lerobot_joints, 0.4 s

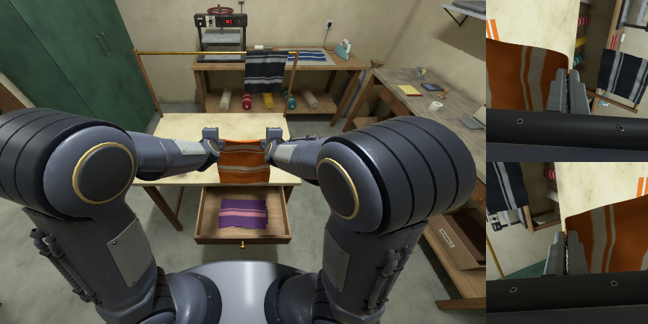R joints -63 36 -51 117 39 -14 -113, 563 -101 1122, 85 0 -53, -53 0 -85, 2. L joints -53 31 -40 117 50 -19 -130, 564 105 1121, 85 0 -53, 53 0 85, 2. Torso joints 591. Base. Head 0 50. Camera 50 0 1600, 64 0 -77, 0 -100 0
{"right_j1.pos": -62.7, "right_j2.pos": 35.8, "right_j3.pos": -51.4, "right_j4.pos": 116.6, "right_j5.pos": 38.9, "right_j6.pos": -13.9, "right_j7.pos": -112.9, "right_grip.pos": 2, "left_j1.pos": -53.5, "left_j2.pos": 30.7, "left_j3.pos": -39.6, "left_j4.pos": 116.8, "left_j5.pos": 50.5, "left_j6.pos": -18.7, "left_j7.pos": -129.9, "left_grip.pos": 2, "t1.pos": 590.7, "forward.pos": 0.0, "left.pos": 0.0, "turn_left.pos": 0.0, "pan.pos": 0.0, "tilt.pos": 49.9}

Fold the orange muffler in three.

{"right_j1.pos": -54.6, "right_j2.pos": 39.9, "right_j3.pos": -45.8, "right_j4.pos": 111.4, "right_j5.pos": 36.1, "right_j6.pos": -12.9, "right_j7.pos": -110.5, "right_grip.pos": 0, "left_j1.pos": -47.1, "left_j2.pos": 35.9, "left_j3.pos": -36.2, "left_j4.pos": 111.7, "left_j5.pos": 47.1, "left_j6.pos": -16.7, "left_j7.pos": -126.4, "left_grip.pos": 0, "t1.pos": 590.7, "forward.pos": -0.1, "left.pos": 0.0, "turn_left.pos": 0.0, "pan.pos": 0.1, "tilt.pos": 49.9}
